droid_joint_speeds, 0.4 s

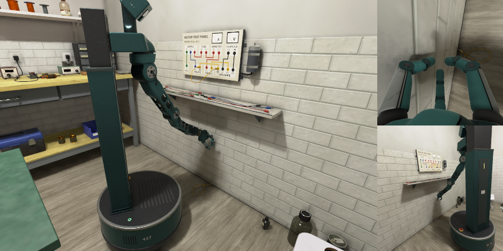R joints -34 29 25 -109 -36 -54, 578 214 396, 51 -2 -86, -86 2 -51, 24, tips 0 -21 153, 18 10 152, -18 10 153. Torso joints 388. Base. Camera -29 -1054 1133, 30 88 -37, 95 -32 1

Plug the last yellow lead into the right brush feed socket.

[0.00, 0.01, -0.01, 0.00, 0.00, 0.00, 0.84, 0.000, 0.000, 0.000, 0.000, 0.000, 0.000, 0.000, 0.000, 0.000, -0.095, 0.000, 0.000, 0.000]
